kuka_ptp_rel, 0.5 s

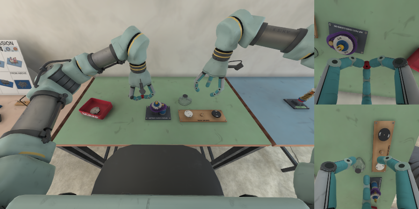R joints 112 43 -100 100 -111 113 48, 493 -230 130, 0 0 -100, -87 49 0, 58, tips 0 -37 146, 32 18 147, -32 19 147. L joints 88 22 -70 103 -142 140 160, 468 73 97, 1 0 -100, -68 73 0, 13, tips 0 16 131, 13 -7 131, -12 -7 132. Torso joints 261. Base. Head 0 48. Camera 105 0 454, 66 1 -75, 1 -100 0

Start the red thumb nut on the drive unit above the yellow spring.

R: PTP_REL {A1 0.00, A2 -0.11, A3 0.00, A4 -0.05, A5 0.00, A6 0.02, A7 0.04}
R: GRIP(57.8)
L: PTP_REL {A1 -1.20, A2 -7.97, A3 1.25, A4 -1.47, A5 -3.68, A6 2.86, A7 12.24}
L: GRIP(0.0)
